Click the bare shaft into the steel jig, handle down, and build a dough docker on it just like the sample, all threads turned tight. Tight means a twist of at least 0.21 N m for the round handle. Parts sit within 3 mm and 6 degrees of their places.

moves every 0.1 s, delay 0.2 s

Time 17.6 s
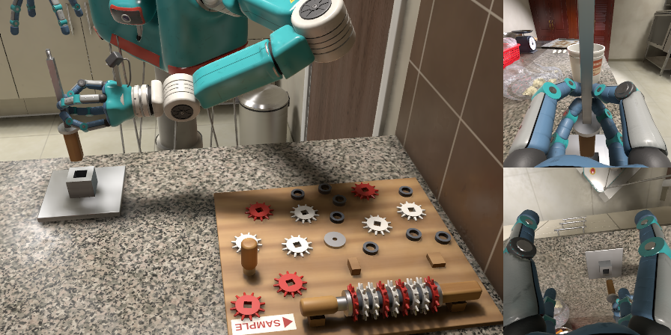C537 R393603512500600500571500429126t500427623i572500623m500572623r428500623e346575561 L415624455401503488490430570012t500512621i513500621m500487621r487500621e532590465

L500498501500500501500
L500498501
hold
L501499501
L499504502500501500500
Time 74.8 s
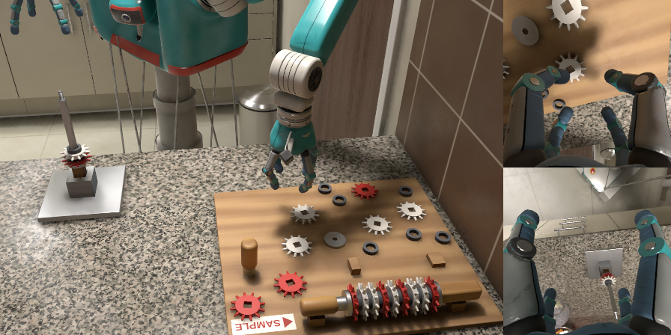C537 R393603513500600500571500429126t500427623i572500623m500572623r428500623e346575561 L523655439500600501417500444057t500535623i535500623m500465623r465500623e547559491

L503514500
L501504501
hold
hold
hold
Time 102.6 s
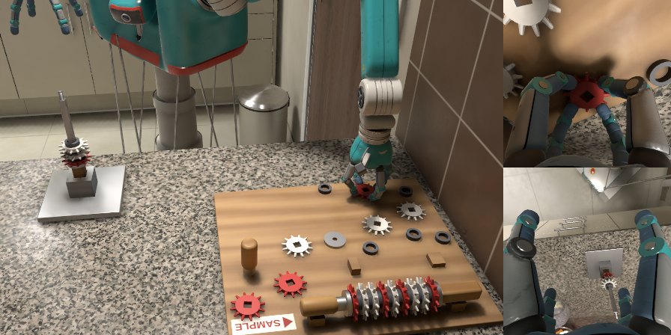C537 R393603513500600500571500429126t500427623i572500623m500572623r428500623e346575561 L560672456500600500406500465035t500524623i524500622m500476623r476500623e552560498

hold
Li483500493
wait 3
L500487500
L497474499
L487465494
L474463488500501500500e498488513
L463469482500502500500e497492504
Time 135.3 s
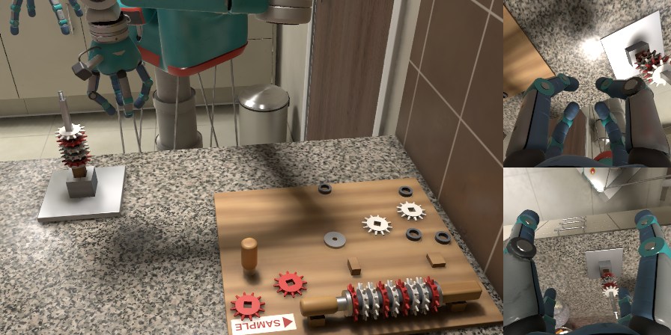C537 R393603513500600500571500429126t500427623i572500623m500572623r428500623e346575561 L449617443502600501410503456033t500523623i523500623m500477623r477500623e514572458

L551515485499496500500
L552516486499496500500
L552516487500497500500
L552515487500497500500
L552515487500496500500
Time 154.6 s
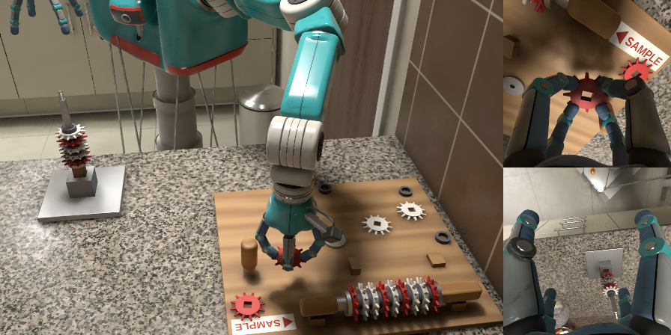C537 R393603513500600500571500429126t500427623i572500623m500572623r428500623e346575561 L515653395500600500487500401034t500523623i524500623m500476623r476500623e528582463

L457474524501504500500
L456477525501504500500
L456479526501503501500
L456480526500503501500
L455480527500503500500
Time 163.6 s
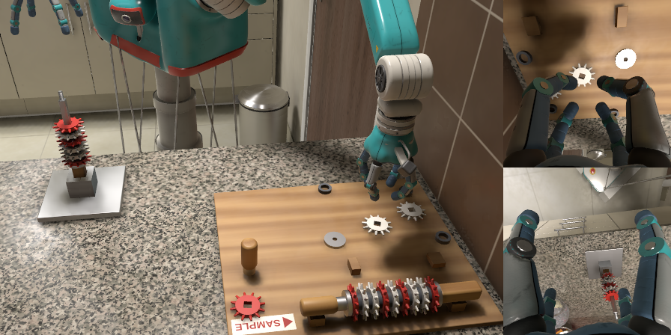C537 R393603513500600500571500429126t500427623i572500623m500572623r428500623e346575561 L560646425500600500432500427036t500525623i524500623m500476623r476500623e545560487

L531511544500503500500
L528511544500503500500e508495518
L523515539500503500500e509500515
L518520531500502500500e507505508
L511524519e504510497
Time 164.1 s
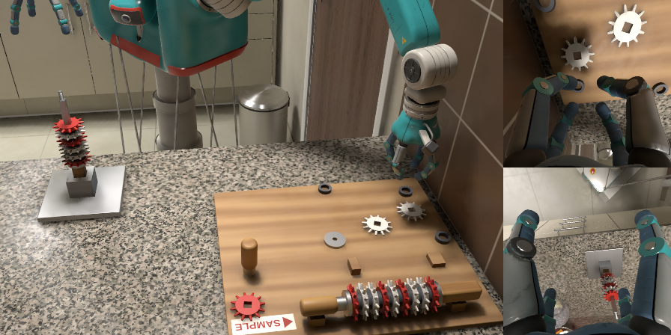C537 R393603513500600500571500429126t500427623i572500623m500572623r428500623e346575561 L578654451500600500428500431036t500525623i524500623m500476623r476500623e549555499

L506523509501501500500e502512492
L502514503
hold
hold
hold
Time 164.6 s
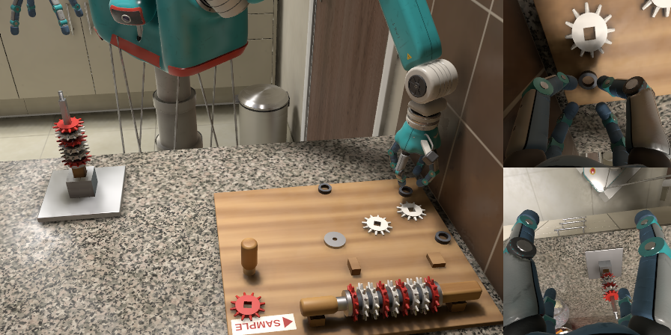C537 R393603512500600500571500429126t500427623i572500623m500572623r428500623e346575561 L581664456500600501427500431036t500525623i524500623m500476623r476500623e551559497

hold
hold
L500499500
L499500500
hold
L500499500
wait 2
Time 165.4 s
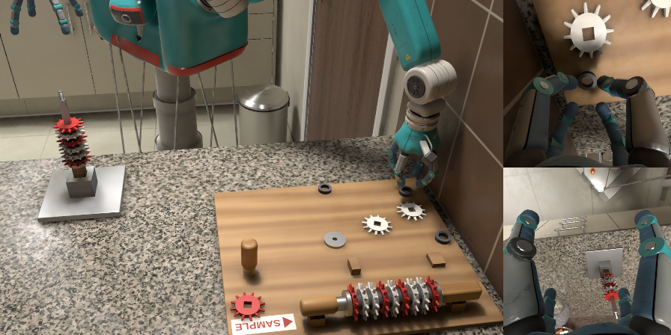C537 R393603513500600500571500429126t500427623i572500623m500572623r428500623e346575561 L581664456500600501427500431036t500525623i524500623m500476623r476500623e551559497

L500506500
L500513500499500500500
L500514500
L501511500
L501509501
L501508501e497505490
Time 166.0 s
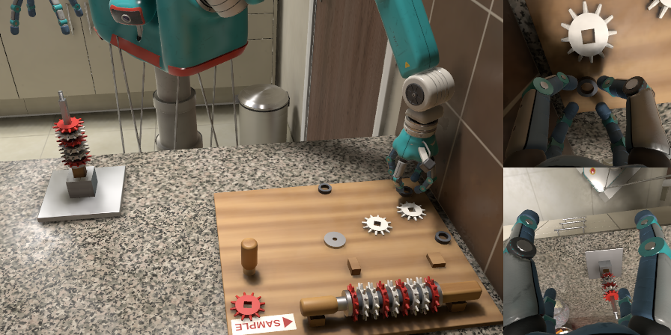C537 R393603513500600500571500429126t500427623i572500623m500572623r428500623e346575561 L581669456500600500427500431036t500525623i524500623m500476623r476500623e551563494

L500504501
hold
L500500500
Lt500495500i496500500m500504500r504500500
Lt500490500i490500500m500511500r511500500
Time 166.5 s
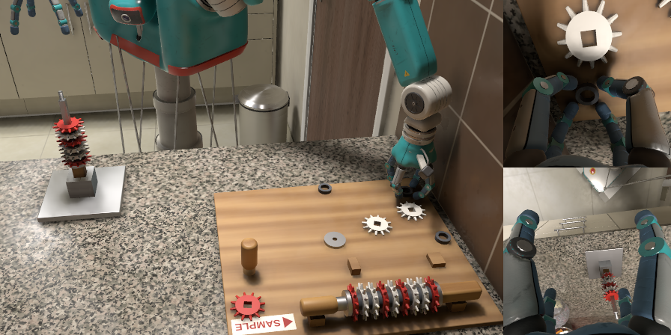C537 R393603513500600500571500429126t500427623i572500623m500572623r428500623e346575561 L581672456500600500427500431035t500524623i524500623m500476623r476500623e550564491

Lt500494498i492500497m500508497r507500497
Lt500489495i484500493m500516493r515500493
Lt500486492i480500489m500520488r519500489
Lt500487494i482500491m500519491r518500492e497500496
L500499501r517500492
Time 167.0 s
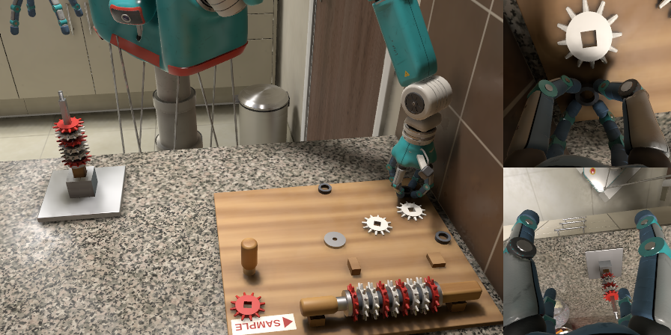C537 R393603513500600500571500429126t500427623i572500623m500572623r428500623e346575561 L581672456500600500427500431024t500519623i518500622m500481623r481500622e550564491

hold
hold
L500486500e498491503
L499473498e497482509
L493466488
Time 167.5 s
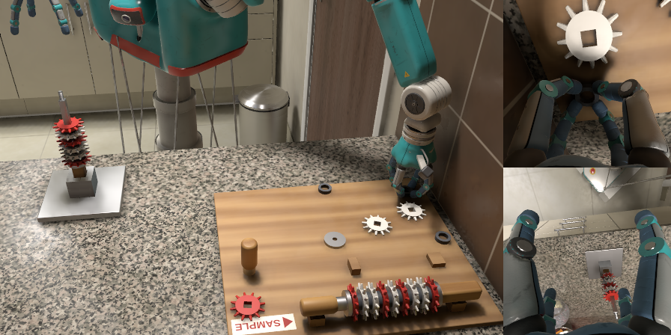C537 R393603513500600500571500429126t500427623i572500623m500572623r428500623e346575561 L581672456500600500427500431022t500517622i517500622m500482622r482500622e549564490

L484467474
L478474462
L474482456
L471485455
L470486458
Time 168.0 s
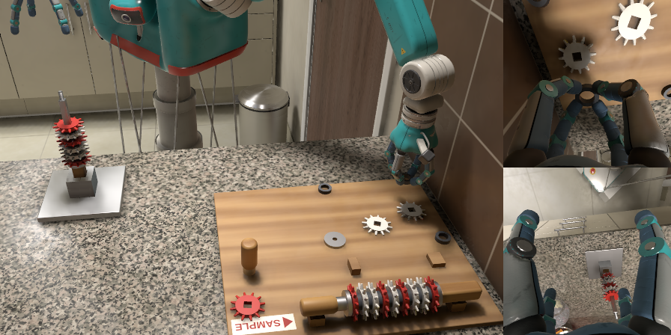C537 R393603513500600500571500429126t500427623i572500623m500572623r428500623e346575561 L575657445500600500427500432022t500517622i517500622m500482622r482500622e547556492

L466486459
L464486461
L462486463
L459486466
L456486469
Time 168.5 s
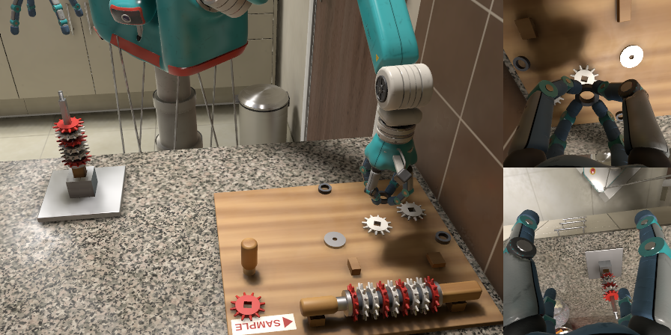C537 R393603513500600500571500429126t500427623i572500623m500572623r428500623e346575561 L557649422500600500427500432022t500517622i517500622m500482622r482500622e543561484

L455486471
L454486474
L452486478
L449485482
L448485485
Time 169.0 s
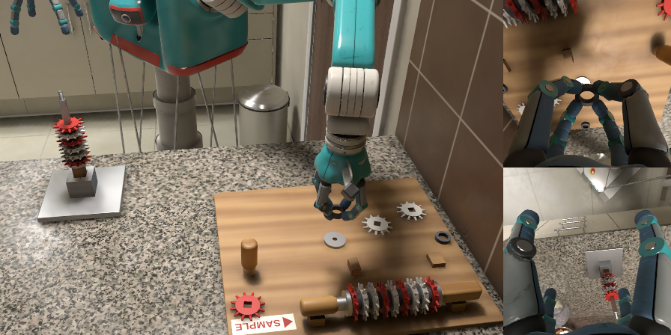C537 R393603512500600500571500429126t500427623i572500623m500572623r428500623e346575561 L530641404500600500427500432022t500517622i517500622m500482622r482500622e537571473

L448486489
L448487492
L447486496
L446485500
L447486504e478502487
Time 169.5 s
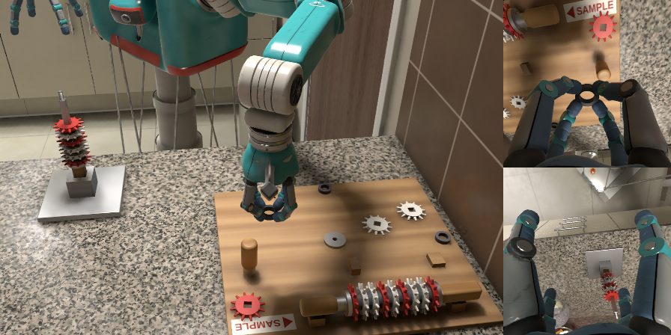C537 R393603512500600500571500429126t500427623i572500623m500572623r428500623e346575561 L505635398500600501427500432022t500517622i517500622m500482622r482500622e530576465

L447486507
L448486511
L449486515
L450485518e479498492
L451485521e478495493
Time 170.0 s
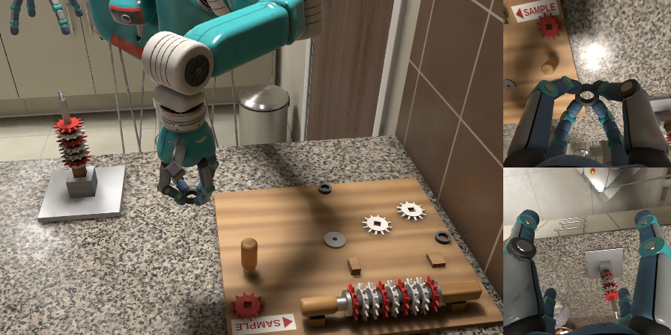C537 R393603512500600500571500429126t500427623i572500623m500572623r428500623e346575561 L475628400500600501427501432022t500517622i517500622m500482622r482500622e518578458

L453485525
L455485529
L458485532
L459485534
L461485536
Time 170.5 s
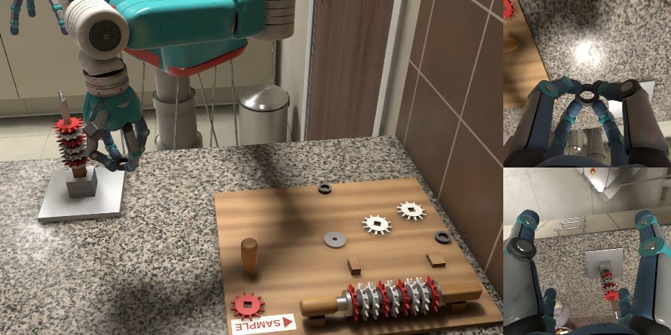C537 R393603512500600500571500429126t500427623i572500623m500572623r428500623e346575561 L449620412500600501427501432022t500517622i517500622m500482622r482500622e506577454

L463485540
L467485542
L470484544
L472484546
L475486546
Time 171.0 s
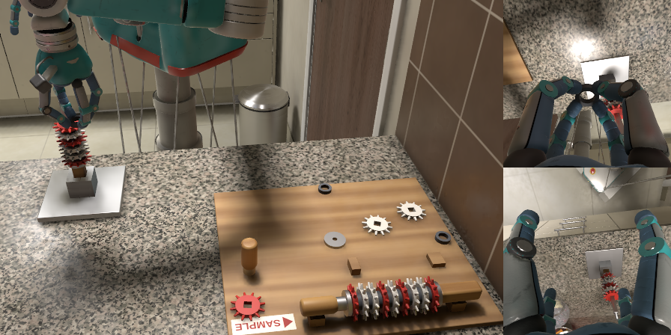C537 R393603512500600500571500429126t500427623i572500623m500572623r428500623e346575561 L428613432501600501427501432022t500517622i517500622m500482622r482500622e495575452

L479491540
L484498532
L490507520
L496514509
L499511503
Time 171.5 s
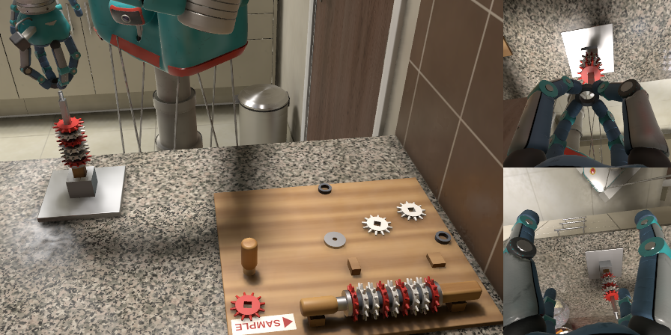C537 R393603513500600500571500429126t500427623i572500623m500572623r428500623e346575561 L415608454501600501427501432022t500517622i517500622m500482622r482500622e484573452

L501503501
hold
L501498501
hold
Li483501492m500518490r516501492
hold
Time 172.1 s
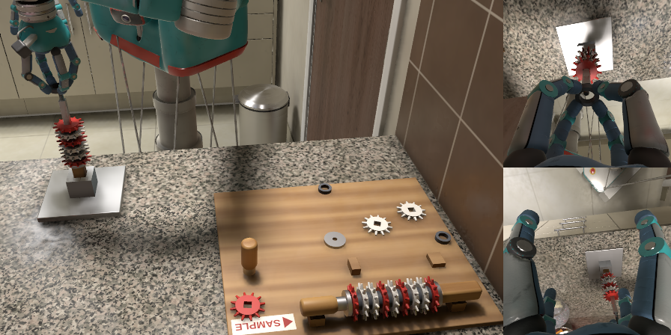C537 R393603512500600500571500429126t500427623i572500623m500572623r428500623e346575561 L413612457501600501427501432022t500517622i517500622m500482622r482500622e483575452

L501498501
Li483501491r516501492
L501498501i483501491r516501492
Li483501491r516501492
Li483501491r516501492
L501501502i483501491r516501492
L501506503i483501491r516501492
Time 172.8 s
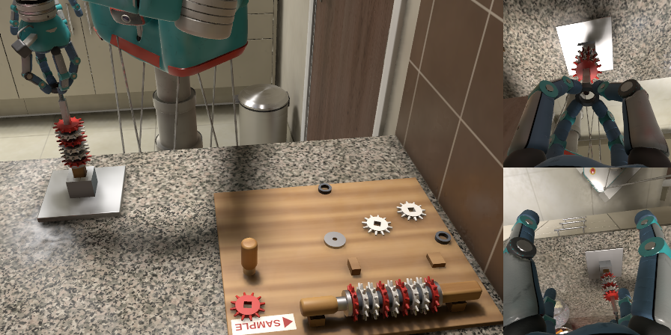C537 R393603512500600500571500429126t500427623i572500623m500572623r428500623e346575561 L413612457501600501427501432022t500517622i517500622m500482622r482500622e483575452

L502509503499499500500i483501491r516501492
L502509502i483501491r516501492
L501507501i483502491r516502492
L500504501i483502491r516502492
L500503501i483502491r516502492
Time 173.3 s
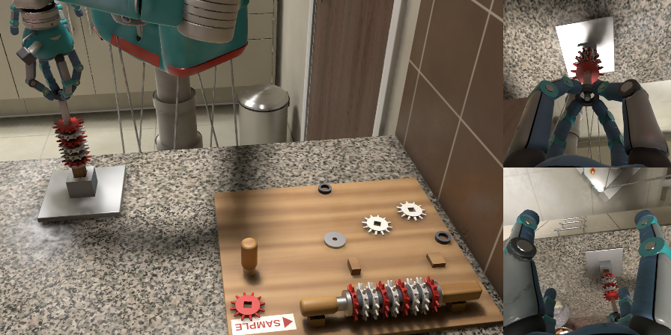C537 R393603512500600500571500429126t500427623i572500623m500572623r428500623e346575561 L414617457501600500428501431022t500517622i517500622m500482622r482500622e484576452

L501503501i483502491r516502492
L501502501t500488494i483502491r516502492
Li483502491r516502492
Li483502491r516502492
Li483502491r516502492
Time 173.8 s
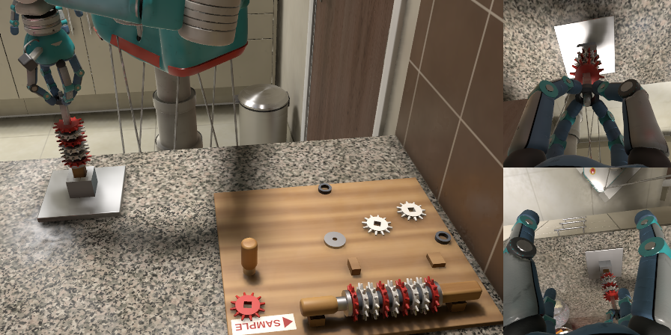C537 R393603512500600500571500429126t500427623i572500623m500572623r428500623e346575561 L414618458501600500428501431022t500517622i517500622m500482622r482500622e484577451

Li483502491r516502492
L501503501i483502491r516502492
L501511501i483502491r516502492
L501518501i483502491r516502492
L500521501i483502491r516502492e502506499
L501518501t500494497i491501496m500509496r508501497
L501512501t500501500i499500500m500501500r501500500
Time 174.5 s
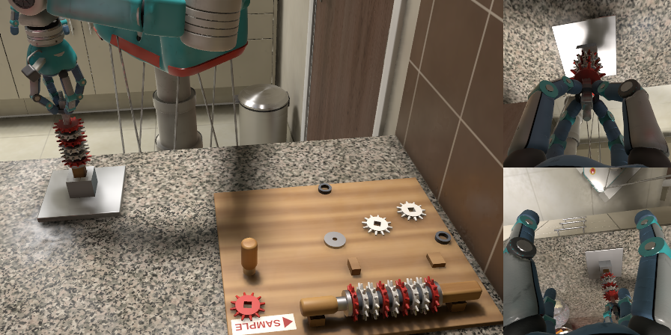C537 R393603512500600500571500429126t500427623i572500623m500572623r428500623e346575561 L414625458501600500428501431022t500517622i517500622m500482622r482500622e484579451

L501507501t500502500i501500500m500499500r499500500
L501502501t500502500i502500500m500498500r498500500
Lt500503500i503500500m500497500r497500500
Lt500504500i505500500m500495500r495500500
Lt500504500i505500500m500495500r495500500
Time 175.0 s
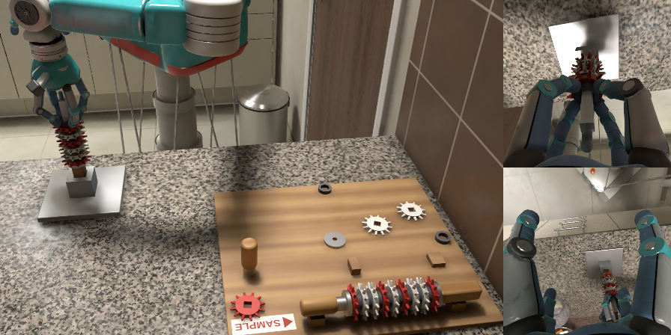C537 R393603512500600500571500429126t500427623i572500623m500572623r428500623e346575561 L414630458501600500428501431027t500520623i520500623m500480623r480500623e485581451

Lt500503500i504500500
L500492500
L500480500t500501500
L501466500
L501455501
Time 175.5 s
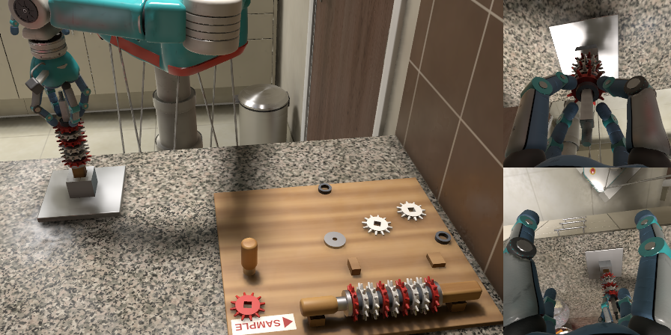C537 R393603512500600500571500429126t500427623i572500623m500572623r428500623e346575561 L414628458501600500428501431036t500525623i525500623m500475623r475500623e485581451

L509455499t500509500i509500500m500491500r491500500
L524466494500499500500t500510500i510500500m500490500r490500500
L538484489500498500500
L546502487500498500500
L549513488500497500500
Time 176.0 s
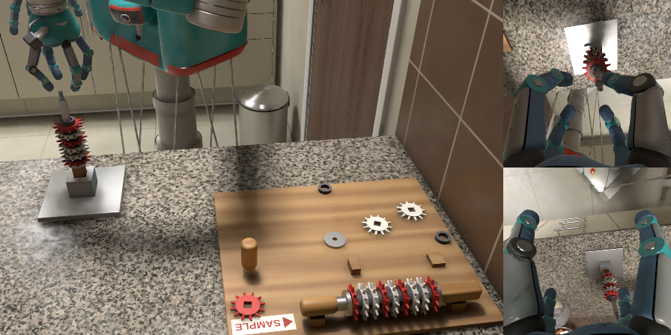C537 R392603513500600500571500429126t500427623i572500623m500572623r428500623e346575561 L420608456500600500428500430052t500533623i532500623m500468623r468500623e488572452

L550516488500497500500
L550516489500497500500
L550517491500497500500
L550517492500497500500
L550517491
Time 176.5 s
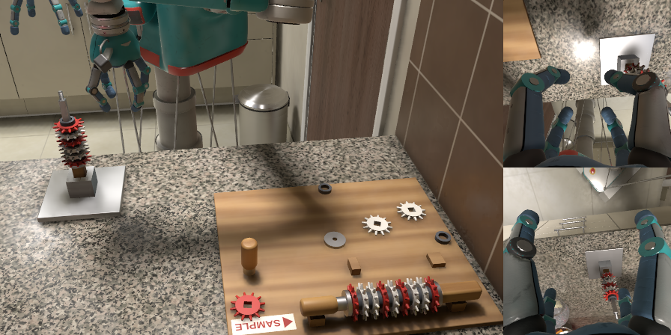C537 R393603512500600500571500429126t500427623i572500623m500572623r428500623e346575561 L447616449500600500432500427057t500535623i535500623m500465623r465500623e515572458

L550517491501497499500
L549517491501497500500
L550518491500497500500
L550517490499497500500
L549517490500497500500e517490526
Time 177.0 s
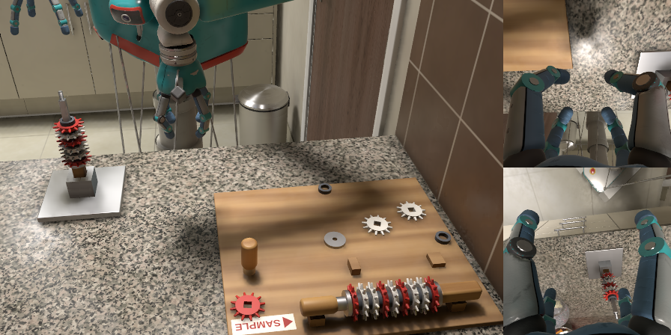C537 R393603512500600500571500429126t500427623i572500623m500572623r428500623e346575561 L477628443500600500437500423057t500535623i535500623m500465623r465500623e539564478

L549517489500497500500
L549517488500497500500
L550516489500497499500
L550516490500497499500
L551516490500497500500
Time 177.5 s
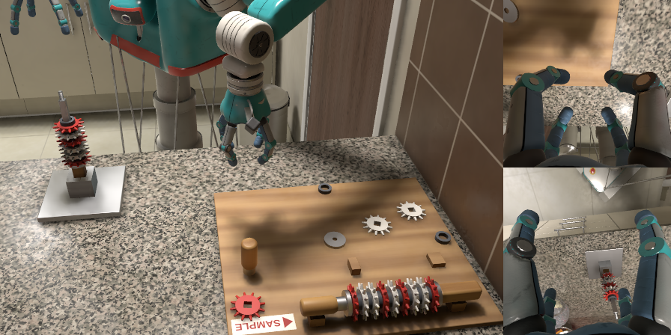C537 R393603513500600500571500429126t500427623i572500623m500572623r428500623e346575561 L504638437500600501441500419057t500535623i535500623m500465623r465500623e546558489

L551515490499497500500
L550514491
L550514493500498500500
L551514495500497500500e503505500
L552514496500497499500e503507498
